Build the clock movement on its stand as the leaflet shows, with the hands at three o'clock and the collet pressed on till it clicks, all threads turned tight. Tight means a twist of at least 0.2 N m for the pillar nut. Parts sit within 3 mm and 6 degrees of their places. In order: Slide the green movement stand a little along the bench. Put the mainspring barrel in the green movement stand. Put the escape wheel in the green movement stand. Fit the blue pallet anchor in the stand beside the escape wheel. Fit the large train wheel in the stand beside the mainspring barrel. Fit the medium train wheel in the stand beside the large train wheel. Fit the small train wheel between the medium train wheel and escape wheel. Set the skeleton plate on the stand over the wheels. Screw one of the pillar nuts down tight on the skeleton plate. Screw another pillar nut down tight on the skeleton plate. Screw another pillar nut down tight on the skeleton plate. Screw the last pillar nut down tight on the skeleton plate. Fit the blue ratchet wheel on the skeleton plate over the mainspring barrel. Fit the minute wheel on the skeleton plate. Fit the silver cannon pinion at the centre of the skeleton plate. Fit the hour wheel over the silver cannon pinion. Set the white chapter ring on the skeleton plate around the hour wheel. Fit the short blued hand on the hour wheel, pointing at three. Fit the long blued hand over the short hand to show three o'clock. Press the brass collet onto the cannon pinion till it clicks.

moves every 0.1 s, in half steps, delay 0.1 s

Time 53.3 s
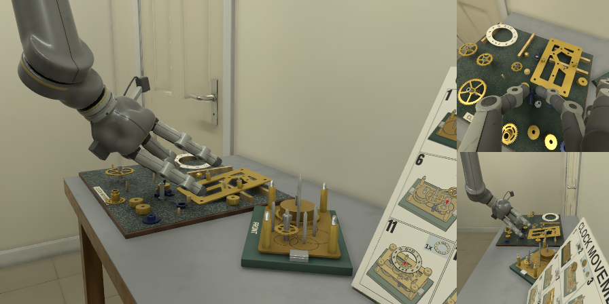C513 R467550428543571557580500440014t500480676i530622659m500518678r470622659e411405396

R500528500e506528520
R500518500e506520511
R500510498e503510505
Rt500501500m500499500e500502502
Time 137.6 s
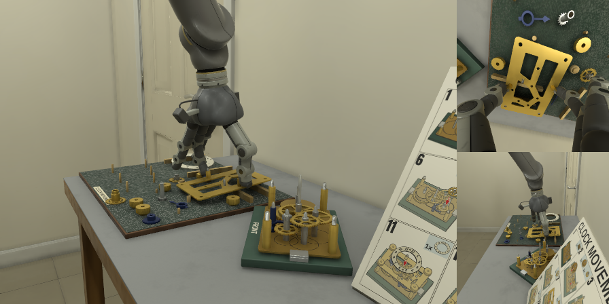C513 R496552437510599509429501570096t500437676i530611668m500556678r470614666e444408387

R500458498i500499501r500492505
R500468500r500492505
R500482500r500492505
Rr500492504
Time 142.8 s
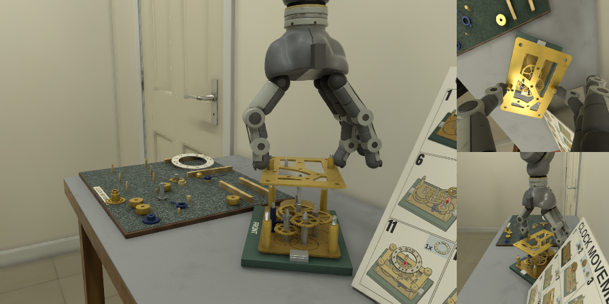C513 R526532384502600496600498509095t500437676i530608670m500556678r470594676e444406385

hold
hold
hold
hold
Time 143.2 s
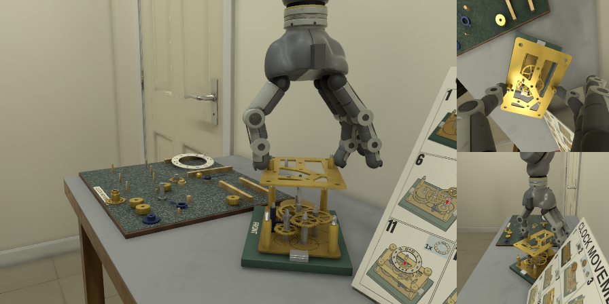C513 R526532384502600496600498509095t500437676i530608670m500556678r470594676e444406385

R500502500502500500500
R500506500
R500508498504500501500
R500512498
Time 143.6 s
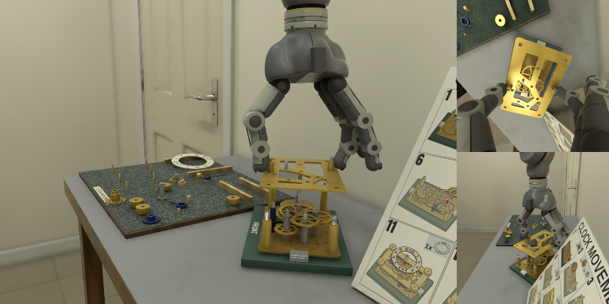C513 R526533384502600497600498509095t500437676i530608670m500556678r470594676e444406385

R500520500
R500530500
R500528500
R500520498
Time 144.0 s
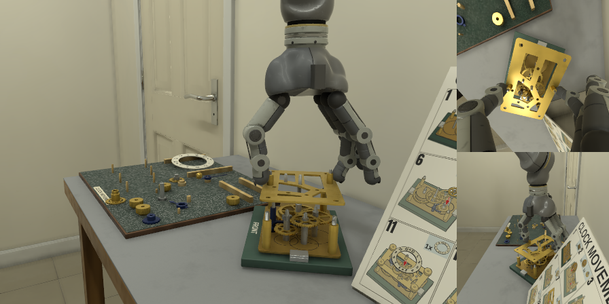C513 R526538384502600498600498509095t500437676i530608670m500556678r470594676e447408385

R500514500
R500512500
R500510500
R500510500
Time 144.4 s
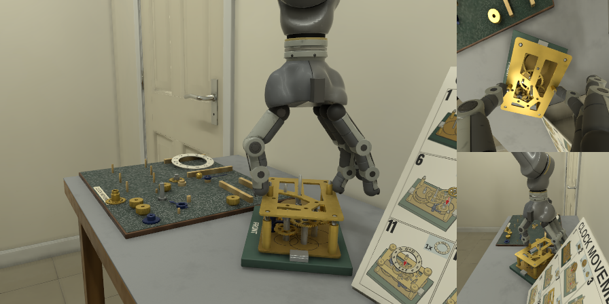C513 R526542384502600498600498509095t500437676i530608670m500556678r470594676e448410386

R498508500
R500508500
hold
hold
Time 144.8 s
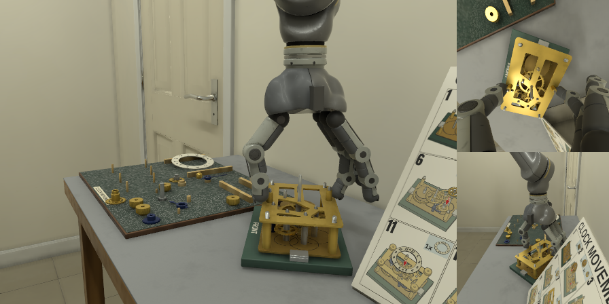C513 R526544384502600498600498509095t500437676i530608670m500556678r470594676e449411386

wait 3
R500500500t500508500m500489499
Rt500500499m500499500
Rt500498500m500501500
Rt500497500m500502500
Rt500497500m500504500
Rt500494500i500505497m500509500r500509496
Rt500496500i500509494r500519490
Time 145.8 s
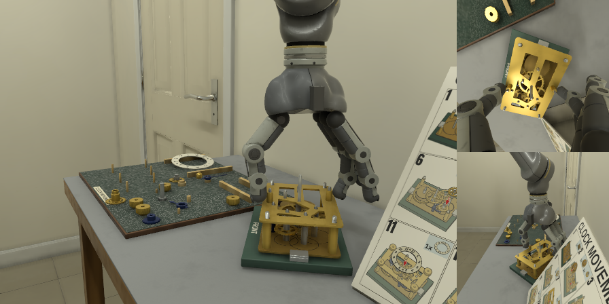C513 R526544384502600498600498509103t500433676i530608670m500560678r470594676e449412386

Rt500498500i500511491m500505500r500518490
Ri500510492r500516490
Ri500509493r500512491
R498494500r500510492
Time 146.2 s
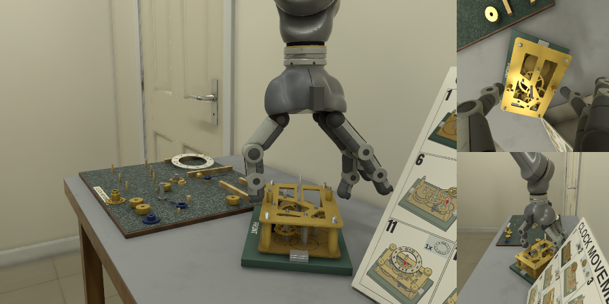C513 R526544384502600498600498509112t500431676i530621660m500566679r470616664e449412386

R496482499i500502498r500507494
R489466502i500502498
R476452507502498500500i500503497
R463454513e458464497
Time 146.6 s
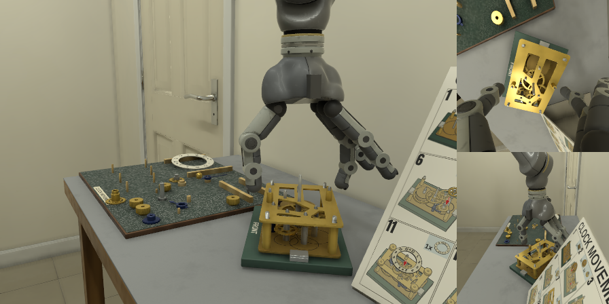C513 R524538385502600499600498510112t500431676i530622660m500566679r470624657e445406385

R452468515
R452484517500500502500i500504496
R463492513
R478496506
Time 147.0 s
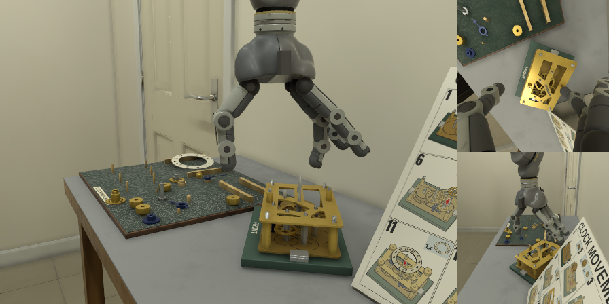C513 R515533388502600499599498510112t500431676i530622659m500566679r470624657e438401385

R489500502
hold
hold
hold
Rt500499500i500502498m500502500
